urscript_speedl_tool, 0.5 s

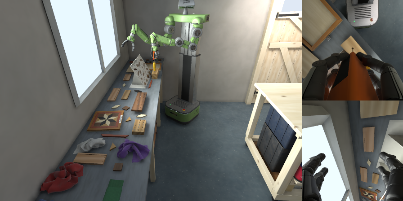R -312 554 2203, -43 88 -19, 90 40 -18, 118, tips 19 -68 147, 18 67 147, -18 67 147, -18 -67 147. L 21 674 2173, 4 100 6, 64 2 -76, 14, tips 20 14 144, 18 -15 145, -18 -20 146, -18 20 146. Base. Camera 1729, -2 51 86, 100 5 0

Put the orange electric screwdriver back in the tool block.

speedl(in_tool([-0.001, 0.000, 0.000, 0.00, 0.00, 0.00]), a=5) # right
rq_move(16) # right
set_thumb([0.000, 0.000, 0.000]) # right
set_index([0.000, 0.000, 0.000]) # right
set_middle([0.000, 0.000, 0.000]) # right
set_ring([0.000, 0.000, 0.000]) # right
speedl(in_tool([-0.001, -0.007, 0.025, -0.04, -0.03, -0.03]), a=5) # left
rq_move(255) # left
set_thumb([0.000, 0.000, 0.000]) # left
set_index([0.000, 0.000, 0.000]) # left
set_middle([0.000, 0.000, 0.000]) # left
set_ring([0.000, 0.000, 0.000]) # left
set_base([0.000, 0.000, 0.000])
